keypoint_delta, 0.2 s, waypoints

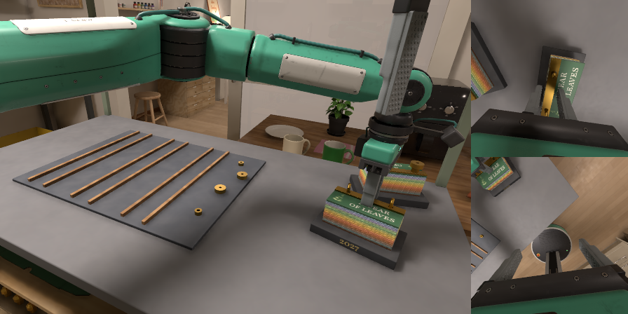R 159 53 178, 0 100 0, 51 0 -86, 110. L 274 298 471, 0 100 0, -62 0 -79, 31. Base. Camera 387, 2 43 90, 100 -4 0

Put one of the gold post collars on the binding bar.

R500500500500500500500500500 L499490499501500501500500501 B500500500
